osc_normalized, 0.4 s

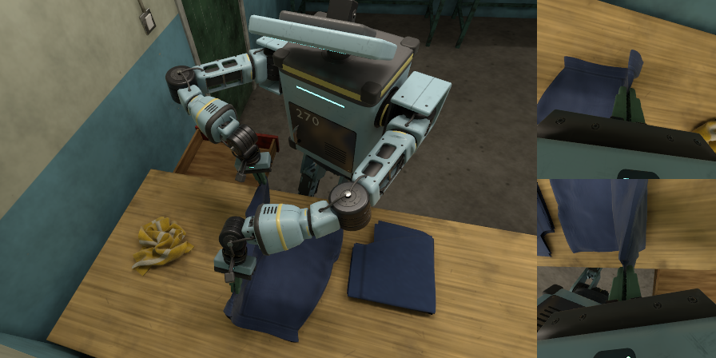R 316 -75 1042, -10 15 -98, 55 -81 -18, 3. L 632 84 976, 40 18 -90, 41 -91 0, 3. Base. Camera 722 406 1893, -40 -44 -80, -64 76 -10

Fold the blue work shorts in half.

[0.000, 0.000, 0.000, 0.000, 0.000, 0.000, 0.98, -0.001, -0.003, -0.003, 0.000, 0.000, 0.000, 0.97, 0.000, 0.000, 0.000]
